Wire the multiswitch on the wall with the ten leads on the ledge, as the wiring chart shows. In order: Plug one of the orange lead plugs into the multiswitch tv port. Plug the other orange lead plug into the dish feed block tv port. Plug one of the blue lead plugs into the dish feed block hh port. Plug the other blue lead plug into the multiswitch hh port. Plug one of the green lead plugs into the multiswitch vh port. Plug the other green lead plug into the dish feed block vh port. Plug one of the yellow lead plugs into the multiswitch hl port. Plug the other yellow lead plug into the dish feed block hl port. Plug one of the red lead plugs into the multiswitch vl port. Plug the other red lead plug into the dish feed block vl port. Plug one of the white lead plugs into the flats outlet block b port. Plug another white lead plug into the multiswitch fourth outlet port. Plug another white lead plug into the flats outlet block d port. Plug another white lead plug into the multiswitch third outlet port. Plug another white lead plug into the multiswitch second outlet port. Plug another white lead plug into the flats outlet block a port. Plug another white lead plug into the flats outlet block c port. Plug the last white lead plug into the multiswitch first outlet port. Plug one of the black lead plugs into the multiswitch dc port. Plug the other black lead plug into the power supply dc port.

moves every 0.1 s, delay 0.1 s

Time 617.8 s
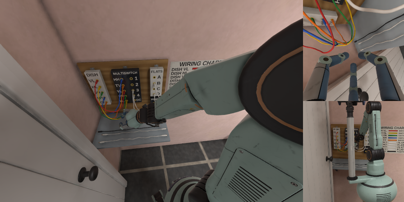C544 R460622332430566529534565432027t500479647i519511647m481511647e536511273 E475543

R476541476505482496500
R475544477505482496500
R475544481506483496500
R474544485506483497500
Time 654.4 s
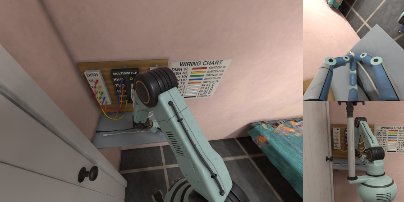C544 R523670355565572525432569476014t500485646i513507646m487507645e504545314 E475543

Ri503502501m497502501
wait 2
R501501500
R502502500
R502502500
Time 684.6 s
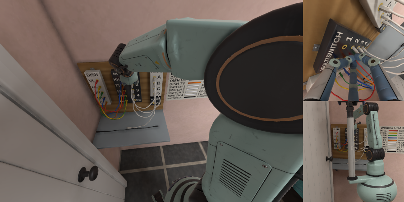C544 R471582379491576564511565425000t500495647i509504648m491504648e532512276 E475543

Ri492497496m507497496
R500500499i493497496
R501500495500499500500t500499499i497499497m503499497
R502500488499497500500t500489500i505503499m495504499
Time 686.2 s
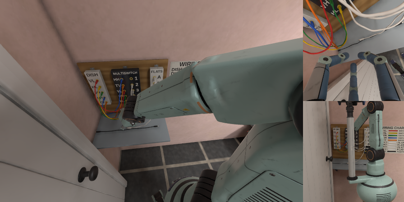C544 R467619331465584542558554439026t500479646i518510647m482511647e541509265 E475543

R497549474495484498500
R497549475495483498500
R498549477494483498500
R498549481494483499500
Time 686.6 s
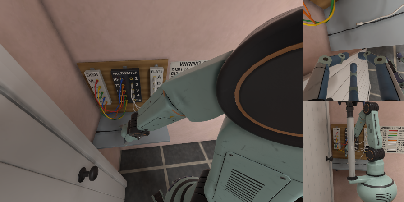C544 R465640320460588526573548452026t500479646i518510647m482511647e530513275 E475543

R497547490495483499500
R495542501496483500500
R494535518498485502500
R493526534500488503500
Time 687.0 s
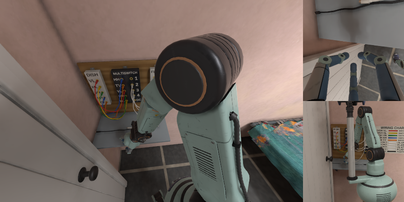C544 R463659321455589510583546469026t500479646i518510647m482511647e516522292 E475543

R493517546502491503500
R494509552504494504500
R494505555505496504500
R494504554505496504500
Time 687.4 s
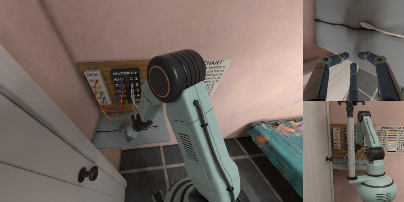C544 R460664342449586509583551480026t500479646i518510647m482511647e514532306 E475543

R496504548505496504500
R498505540504497503500
R500505526
R500504512501500501500
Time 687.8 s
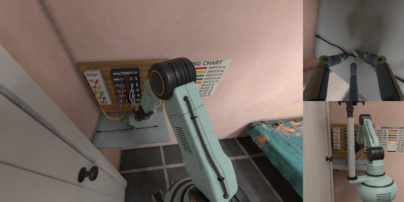C544 R459667359446583510582555486026t500479646i518510647m482511647e515539314 E475543

R500502504
R500501501501500500500
hold
hold
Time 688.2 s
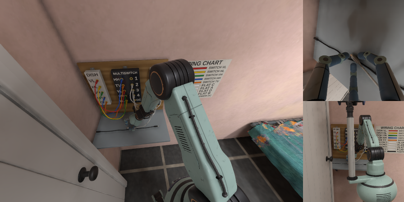C544 R459667360445583511582556487026t500479646i518510647m482511647e515539315 E475543

hold
hold
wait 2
R499500497499501499500i499500500
R498501495499501498500t500503499i495497498m505497498
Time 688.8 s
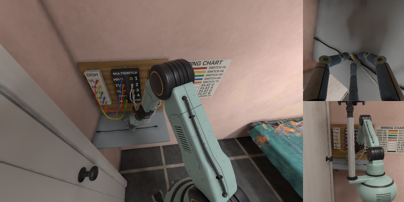C544 R459667360445583511582556487026t500479646i518510647m482511647e514539315 E475543

R499504495t500500501i499500500m501500500
R500506496500500499500t500505498i493496497m507496497
R501506498t500499501i501500501m499501501
R501504500t500500501i501501501
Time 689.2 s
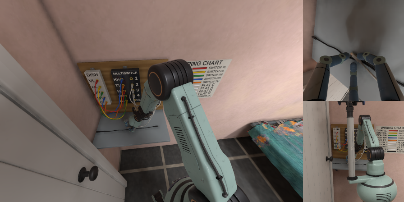C544 R459669358447584511583554486019t500481646i514508645m486509645e513540315 E475543

R500503500t500499501
R500501500
hold
hold
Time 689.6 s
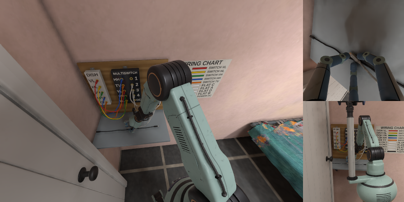C544 R459670358447584511583554486022t500481647i516510647m483510647e513540315 E475543

hold
R500500501t500505500i496497500m504497500
hold
R501501500t500505500i495497500m504497500
Rt500505500i495497500m505497500
R500501500t500505500i495497500m505498500
